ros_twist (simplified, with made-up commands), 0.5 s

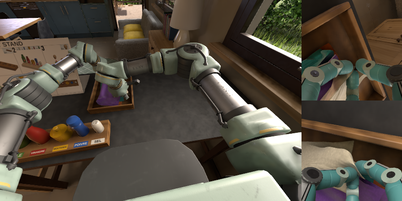R 560 63 44, 47 -5 -88, -79 42 -45, 0, tips 0 -1 139, 10 8 148, -7 5 146. L 779 159 55, 56 -16 -81, 83 10 55, 5, tips 0 15 147, 8 -3 146, -8 -3 146. Base. Head -10 48. Camera 105 -12 477, 65 -12 -75, -17 -98 0

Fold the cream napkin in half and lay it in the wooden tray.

right_twist: {linear: {x: 0.011, y: -0.004, z: 0.005}, angular: {x: 0.03, y: 0.00, z: -0.01}}
right_gripper: {position: 0.000}
right_thumb: {thumb_x: 0.000, thumb_y: 0.000, thumb_z: 0.000}
right_index: {index_x: 0.000, index_y: 0.000, index_z: 0.000}
right_middle: {middle_x: 0.000, middle_y: 0.000, middle_z: 0.000}
left_twist: {linear: {x: 0.004, y: -0.022, z: 0.030}, angular: {x: -0.01, y: -0.01, z: 0.00}}
left_gripper: {position: 0.000}
left_thumb: {thumb_x: 0.000, thumb_y: 0.000, thumb_z: 0.000}
left_index: {index_x: 0.000, index_y: 0.000, index_z: 0.000}
left_middle: {middle_x: 0.000, middle_y: 0.000, middle_z: 0.000}
cmd_vel: {linear: {x: 0.000, y: 0.000}, angular: {z: 0.000}}
head: {pan: 0.00, tilt: 0.00}
